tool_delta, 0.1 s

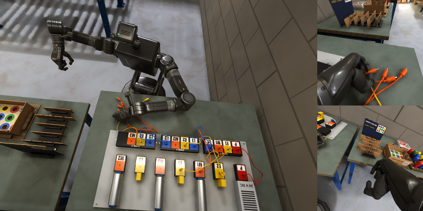R -496 757 654, 24 97 -9, -33 0 -94, 12, tips 18 27 106, 17 66 108, 7 43 74, -10 40 66, -21 39 59. L -183 916 426, -19 86 48, 86 -9 50, 0, tips 18 -35 106, 18 -57 108, 6 -43 70, -10 -40 62, -21 -40 56. Base. Camera 1742, 7 88 47, 100 -8 0

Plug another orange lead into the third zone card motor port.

R500500500500500500501t500500500i500500500m500500500r500500500l500500499 L512502464500500500501t501488493i503513492m501500498r500500498l500500498 B500500500
